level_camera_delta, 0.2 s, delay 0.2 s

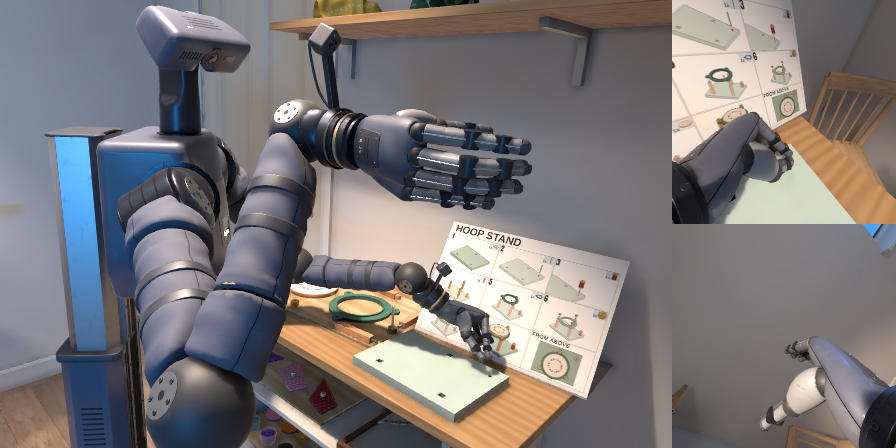R 153 46 480, 100 0 -3, -3 7 -100, 96, tips 15 -12 123, 21 106 124, 4 106 125, -13 107 122, -28 104 102. L 338 537 965, 28 71 -65, -92 -1 -40, 0, tips 14 -38 124, 18 -50 125, 6 -43 71, -10 -41 63, -21 -39 57. Base. Camera 600, 1 26 96, 100 -4 0

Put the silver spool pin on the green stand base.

R500500500 L453488558497500500517t500513500i497480501m500500503r500500503l500500501 B500500500
